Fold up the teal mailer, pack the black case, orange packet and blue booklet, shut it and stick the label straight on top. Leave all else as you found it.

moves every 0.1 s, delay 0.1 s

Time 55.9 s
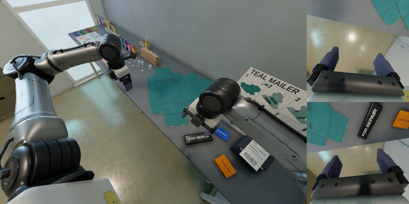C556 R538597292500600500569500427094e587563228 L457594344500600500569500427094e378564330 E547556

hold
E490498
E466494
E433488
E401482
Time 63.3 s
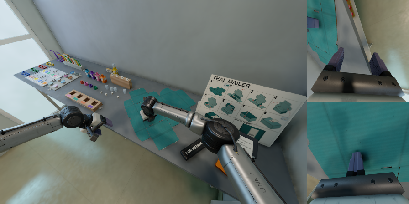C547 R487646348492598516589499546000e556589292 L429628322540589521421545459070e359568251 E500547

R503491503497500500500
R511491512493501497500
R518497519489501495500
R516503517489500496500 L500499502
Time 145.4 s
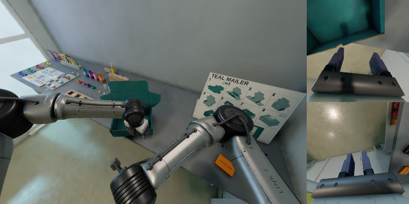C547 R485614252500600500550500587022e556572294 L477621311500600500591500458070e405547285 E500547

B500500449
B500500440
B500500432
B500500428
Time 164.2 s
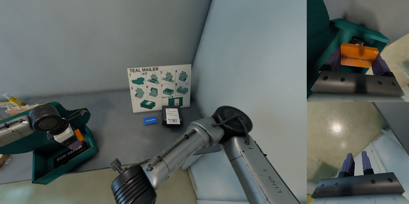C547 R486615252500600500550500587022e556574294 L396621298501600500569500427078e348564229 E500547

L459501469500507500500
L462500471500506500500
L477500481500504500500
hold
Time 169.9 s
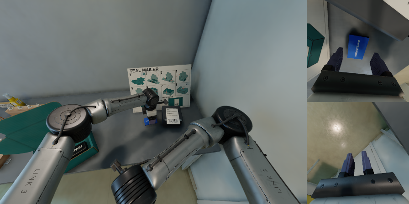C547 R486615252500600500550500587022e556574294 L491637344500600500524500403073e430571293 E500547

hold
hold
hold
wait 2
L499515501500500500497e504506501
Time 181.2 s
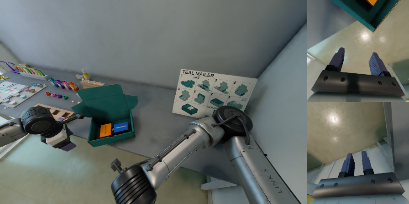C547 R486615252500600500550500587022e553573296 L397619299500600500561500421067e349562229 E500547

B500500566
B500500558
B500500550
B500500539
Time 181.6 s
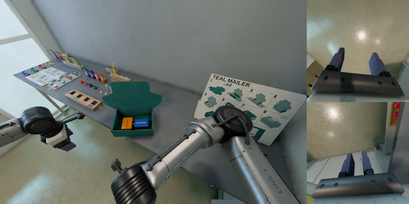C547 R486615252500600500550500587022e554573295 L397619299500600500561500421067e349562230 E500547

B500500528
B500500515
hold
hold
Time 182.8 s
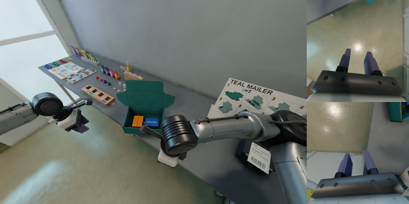C547 R509603282493600501534502594034e593569286 L413611316529596504539492408034e356561245 E500547

R531483550501492503500 L524489531504511486500
R524486551501493502500 L521489531504511486500
R515490553501494502500 L518491531503510488500
R508493556501494502500 L517492532503509490500
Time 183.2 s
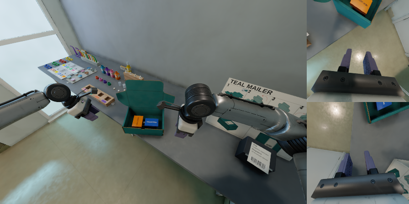C547 R523596303489599500523502597034e604568280 L423606329548588503521492403034e362561256 E500547

R502496558500495502500e481495511 L516493534503508491500
R497497559501495502500 L514494535503507491500e526506527
R495497559501495502500 L512496536503507490500e529507527
R494498559501495501500 L511496536503508491500
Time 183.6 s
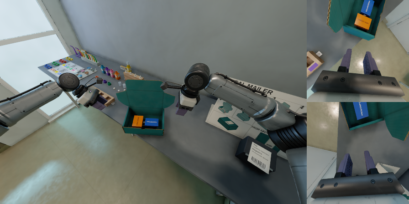C547 R525593331485599499514503599034e594566285 L430603346562578499506494400034e376565271 E500547

R494498559501495501500 L511497537502508491500
R495498555502495502500 L510496535502507491500
R496499534 L507498521502504495500
hold
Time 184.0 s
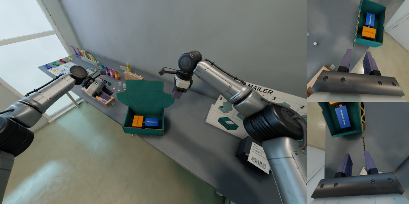C547 R524592353482598498507503600034e581565290 L434601359571570494494497400034e390569281 E500547

R497501499 L499500499
hold
hold
hold
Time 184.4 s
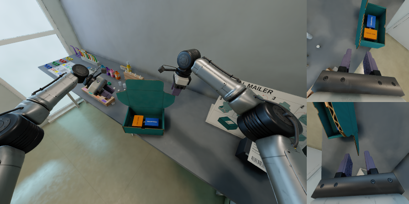C547 R523592355482598499506502600034e578564291 L435601361571570494493498400034e393569283 E500547

hold
R499500500
R499500501
hold
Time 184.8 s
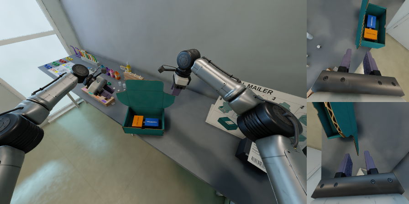C547 R523591356482598499506502600034e578564291 L435601361571570494494498400034e393569283 E500547

hold
L500500500500500499500
R500500500
R498507500499500500484 L505506500500500500484
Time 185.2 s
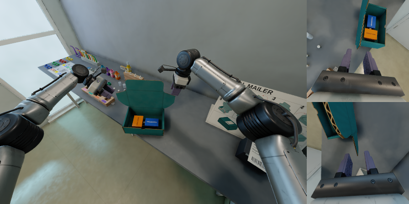C547 R523591356482598500506502600034e578564291 L435601361572569494494498400034e393569283 E500547

R496519501 L514514500
R495527500 L520519499
R496527499 L520519498e504507503
R497519499 L514513499e503502502
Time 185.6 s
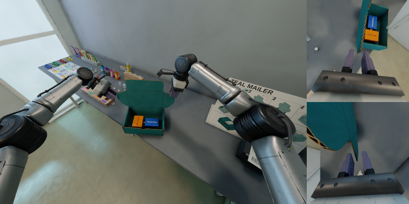C547 R522598356482598499506503600020e577568291 L440606361572569494493498400019e394572283 E500547

L505506500
L500501500
R500499501
R500501500500500500482 L500500500500500500482
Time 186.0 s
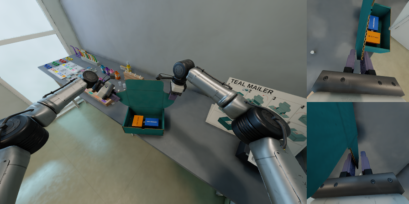C547 R521603356482598499506502600018e577571292 L443609361572569494493498400018e395572283 E500547

hold
R500500500
hold
hold
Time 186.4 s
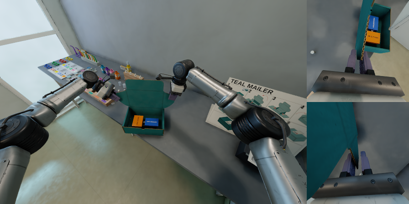C547 R521603356482598499506503600011e577571292 L443609361572569494493498400005e395572283 E500547

hold
hold
hold
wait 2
R499500496500510500500e507498498 L500500495500491501500
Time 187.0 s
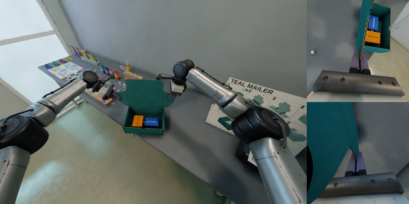C547 R521603356482598499506502600002e577571292 L443609361572569494494498400002e395572283 E500547

R499499492500520499500e512497497 L500500490500481501500
R497500490500524499500e512498497 L501501487500476501500
R496500491500524499500 L502501487499476501500
R496499492499524499500 L503500487499476501500
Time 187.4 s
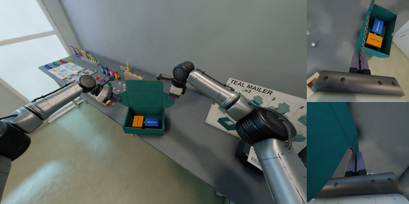C547 R520604353483599504534502594002e582571290 L444610357570570514522499402002e379570274 E500547

R496500492499524499500 L505500488499477501500
R495500492500524499500 L506500489499477501500
R494499493500524499500 L507501489499477501500
R494500494500522499500 L507501490500478501500
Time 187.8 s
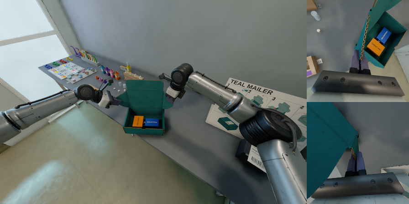C547 R518604349487599509565502576002e583571290 L446609352561570538554499416002e373561267 E500547

R494500495500521500500 L507501491500480501500
R495501494502519500500 L506502492501482501500
R495501493503516500500e503496499 L506503492502484501500e506482501
R495501493504514500500 L506504492503486500500e499504500
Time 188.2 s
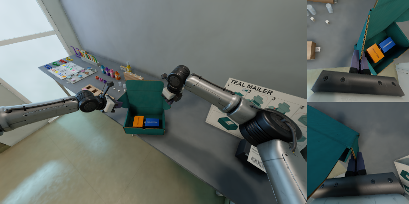C547 R516604347490598515584500554002e584571290 L448610348547569556576500435002e374550266 E500547

R494502493506516500500 L507505491504484500500e493524500
R493503492507520501500 L509506491505481499500
R492503491508522501500 L510507491506478498500
R492504491509522502500 L511507492507478497500
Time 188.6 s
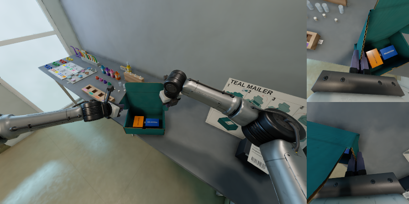C547 R513605343495596526596497529002e585571289 L452611344531562572591504458002e373562267 E500547

R491505491510521503500 L510508492508479496500
R492506491511520503500 L510509493509480496500
R492508490514517503500 L508512492512483495500
R494511488518512503500 L506514491516488495500e513527509
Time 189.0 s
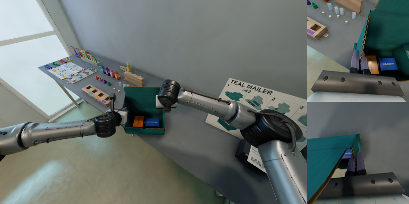C547 R509607340502591542600499498002e584573289 L456614341510548587599501488002e378573273 E500547

R497514487520506500500 L502517491518494497500
R500516487521499498500 L499518492520500499500
R501513490516497497500e507507497 L497515493515503501500
R500507494508498498500e503501499 L498509495507502501500
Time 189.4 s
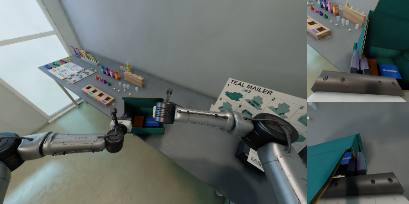C547 R508613334504574567600501492002e587577288 L457620338506520598600500494002e379585272 E500547

L499504499
hold
hold
R500500501500500499520
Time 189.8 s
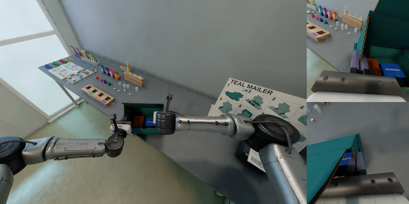C547 R508614333504572570600500494002e587577288 L456620337507516598600500493002e379585272 E500547

hold
hold
hold
hold
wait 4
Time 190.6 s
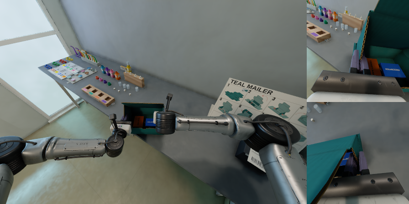C547 R508614334505572570600500493020e587577288 L457620337507516598600501493002e379585272 E500547

hold
hold
hold
R500493493
R499480481
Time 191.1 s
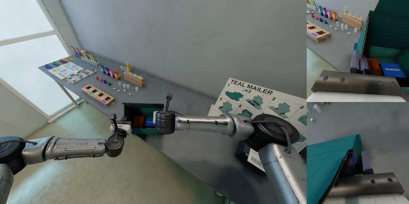C547 R508613333505572570600500493022e587576288 L457620337507516598600501493002e379585272 E500547

R503469479498495497500
R511466488494485492500
R517464497492477488500
R519464501491474486500e524467487
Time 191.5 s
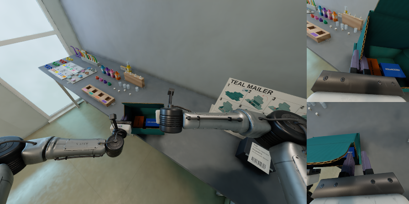C547 R512598327499576565599489513022e593567286 L457620337507516598600501493002e379585272 E500547

R517466503491474486500
R514468504491474486500
R506472507491473486540
R497476512491473486540
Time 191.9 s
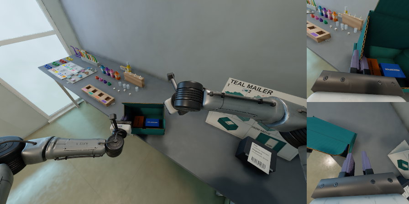C547 R518584329493585552581475552022e599555282 L457620337507516598600501493002e379585272 E500547

R486482517491473486540
R478487520491473485540
R473491521491474485540
R472494520491474486540
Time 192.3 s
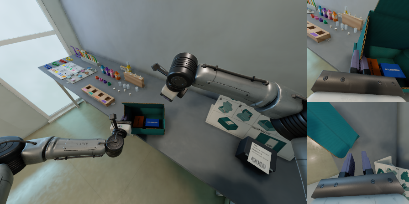C547 R509578338494593537548470582022e585550287 L457620337507516598600501492002e379585272 E500547

R471498515493476488540
R470503510495481490540e460494508
R470508506496485492540
R470510503496487493534
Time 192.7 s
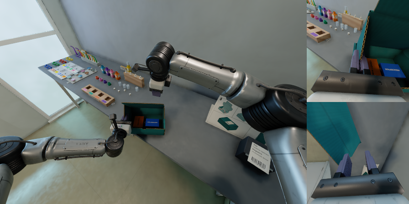C547 R496579343499596527516473595047e567548291 L457620337507516598600501492002e379585272 E500547

R476512496497490495500
R487512488499495497500
R497514483
R501515483
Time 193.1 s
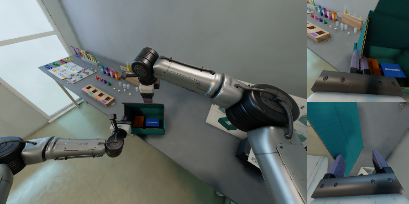C547 R490584339502597525506475597072e562550292 L457620337508516598600501492002e379585272 E500547

R500517484499500501500
R500520487497500500500
R500522490496500500500
R500524493495500500500e501511502
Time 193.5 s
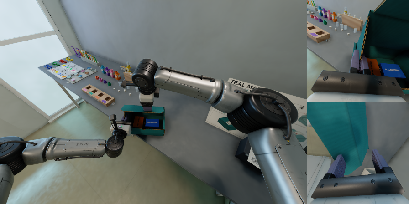C547 R490592333501598522507478597072e564554292 L457621337508515599600501492002e379586272 E500547

R500525496495500500500e500512502
R500525499494500500500e498513502
R501524503494500500500
R501522508494500500500
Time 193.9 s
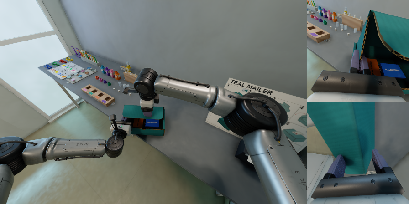C547 R490601333501599513507487599072e563559293 L457620337508515599600501492002e379586272 E500547

R501522510495500500500
R501520510496500500500
R501515507497500500485
hold
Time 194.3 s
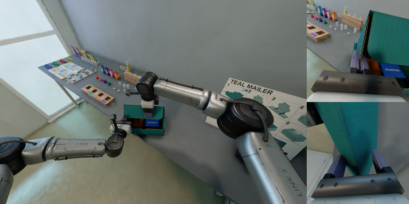C547 R490608337501600506507494600072e561564294 L457620337508516598600501492002e379585272 E500547

R500503502
L499502500498499499500
L499502500
R500500500500500500497
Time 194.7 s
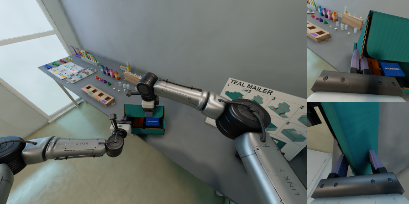C547 R490609337501600506507494600057e561565294 L457620337507516598600501493002e379585272 E500547

R500500500500500500490
hold
R500501499500500500509
hold
hold
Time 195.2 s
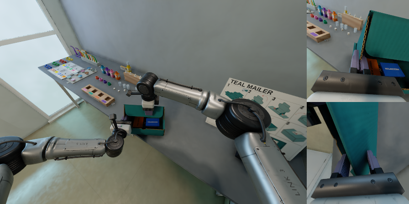C547 R490608337501600506507494600048e561564294 L457620337507516598600500492002e379585272 E500547

hold
hold
hold
hold
